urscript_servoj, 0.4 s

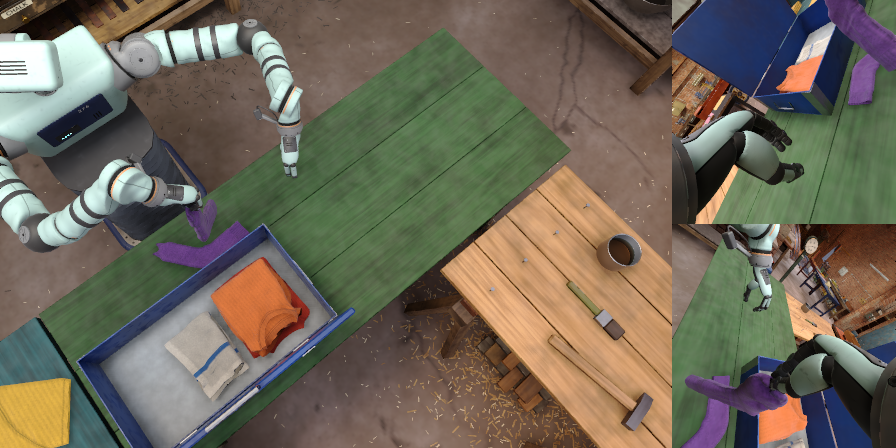R joints 107 21 -38 72 105 -108 50, 556 103 318, 0 0 -100, 60 80 0, 0, tips 12 32 105, 17 41 105, 3 39 106. L joints 55 81 -20 93 118 -87 16, 573 373 192, 0 0 -100, -85 52 0, 28, tips 13 -19 104, 18 -60 106, 4 -60 106. Torso joints 158. Base. Camera 1084 82 1470, -23 21 -95, 63 77 2
servoj([1.8625, 0.3618, -0.6601, 1.2643, 1.8272, -1.8899, 0.8706]) # right
rq_move(255) # right
set_thumb([0.012, 0.032, 0.105]) # right
set_index([0.017, 0.041, 0.105]) # right
set_middle([0.003, 0.039, 0.106]) # right
servoj([0.9656, 1.4136, -0.3428, 1.6153, 2.0566, -1.5123, 0.2865]) # left
rq_move(165) # left
set_thumb([0.013, -0.019, 0.104]) # left
set_index([0.018, -0.060, 0.106]) # left
set_middle([0.004, -0.060, 0.106]) # left
set_torso([0.158])
set_base([0.000, 0.000, 0.0000])

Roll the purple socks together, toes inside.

set_thumb([0.016, 0.055, 0.094]) # right
set_index([0.016, 0.026, 0.098]) # right
set_middle([0.004, 0.032, 0.101]) # right
set_index([0.017, -0.060, 0.106]) # left
